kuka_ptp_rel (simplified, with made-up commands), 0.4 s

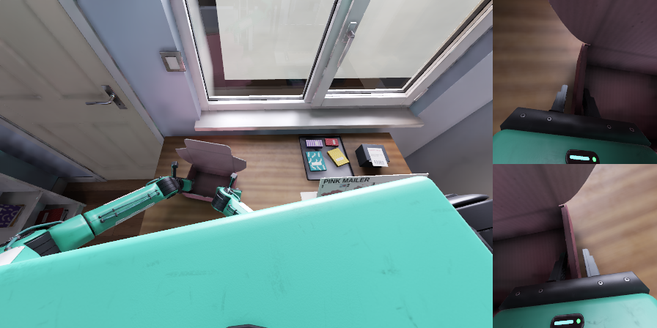R joints -3 -5 -38 85 -38 -71 70, 454 -14 28, 50 -22 -83, -41 -91 0, 32. L joints 32 41 -78 89 19 -36 46, 549 199 32, 49 -23 -84, -42 -91 0, 30. Torso joints 851. Base. Head -12 60. Camera 119 -12 864, 49 -11 -87, -21 -98 0

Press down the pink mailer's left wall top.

R: PTP_REL {A1 0.06, A2 0.01, A3 0.04, A4 -0.08, A5 0.05, A6 0.05, A7 -0.01}
L: PTP_REL {A1 -0.21, A2 -0.01, A3 0.10, A4 0.20, A5 -0.28, A6 -0.17, A7 0.16}
